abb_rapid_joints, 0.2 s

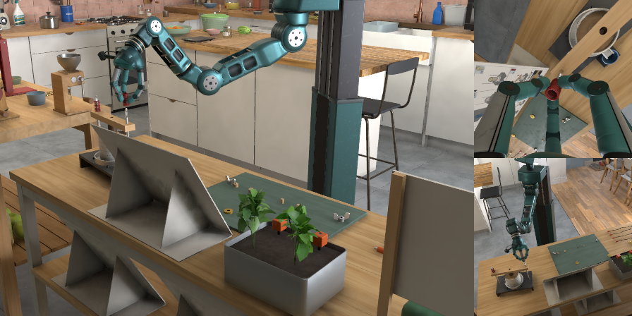R joints -7 61 82 22 -92 164, 678 134 293, 19 14 -97, -80 -55 -24, 16, tips 0 -14 151, 15 9 151, -15 9 152. Torso joints 636. Base. Camera 778 1880 713, -24 -91 -34, -97 26 0
MoveAbsJ [-7.2,60.7,82.0,22.0,-92.3,163.8], vmax, fine, tool0;
g_MoveTo 15.9;
Set_thumb [0.0,-13.9,151.5];
Set_index [14.8,8.5,151.4];
Set_middle [-15.5,8.9,151.8];
Set_torso [635.7];
Set_base [0.0,0.0,0.0];

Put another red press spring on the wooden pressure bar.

MoveAbsJ [-7.3,60.7,82.0,21.9,-92.1,163.8], vmax, fine, tool0;
g_MoveTo 1.3;
Set_thumb [0.0,-9.6,149.7];
Set_index [3.8,5.5,146.4];
Set_middle [-2.5,3.9,145.8];
Set_base [0.2,0.0,0.0];
